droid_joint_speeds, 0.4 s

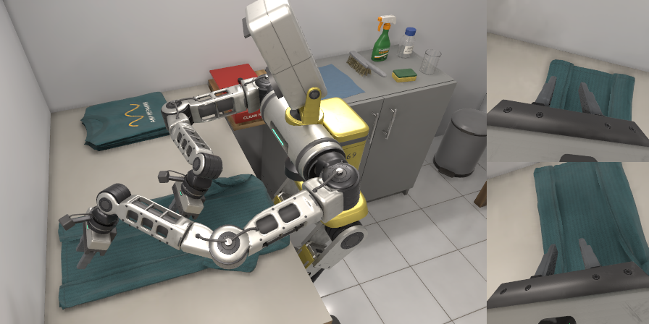R joints 83 7 -83 105 -129 101 93, 442 48 913, 55 0 -83, -1 -100 0, 42. L joints 79 11 -67 59 -134 76 44, 679 78 912, 57 0 -82, 0 -100 0, 44. Torso joints 330. Base. Camera 472 742 1748, -24 -69 -68, -94 33 -1

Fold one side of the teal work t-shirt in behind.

[0.00, -0.20, -0.01, -0.21, -0.01, -0.01, 0.01, 0.59, 0.01, 0.00, 0.01, 0.03, 0.05, 0.09, 0.00, 0.60, 0.000, 0.000, 0.000, 0.000]
